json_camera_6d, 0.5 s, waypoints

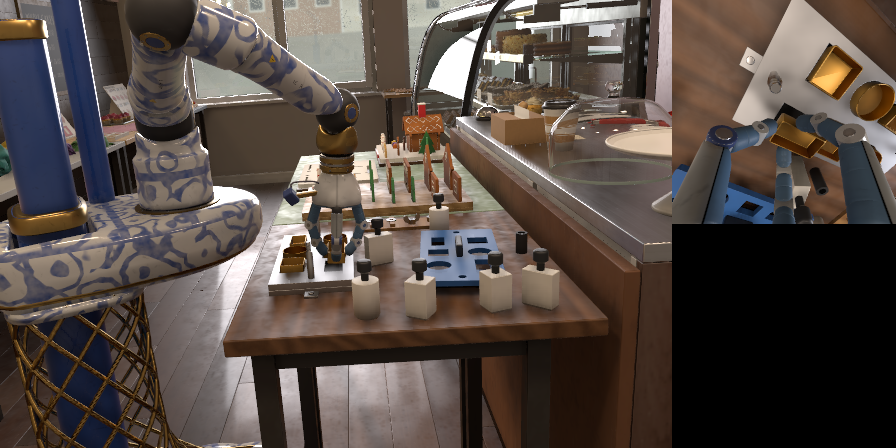R 0 48 1119, -1 94 33, -1 -33 94, 28, tips 0 -17 146, 21 11 146, -22 12 146. Base. Camera 411, -7 -96 -27
{"arm": {"position": [0.000, 0.048, 1.119], "rotation": [-1.000, -0.003, -0.012, -0.010, -0.334, 0.942], "gripper": 0.028, "thumb": [0.000, -0.017, 0.146], "index": [0.021, 0.011, 0.146], "middle": [-0.022, 0.012, 0.146]}, "base": [0.000, 0.000, 0.000]}

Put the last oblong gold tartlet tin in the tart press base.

{"arm": {"position": [-0.006, 0.052, 1.123], "rotation": [-1.000, -0.014, -0.011, -0.006, -0.340, 0.940], "gripper": 0.013, "thumb": [0.000, -0.011, 0.143], "index": [0.007, 0.007, 0.141], "middle": [-0.009, 0.008, 0.141]}, "base": [0.000, 0.000, 0.000]}
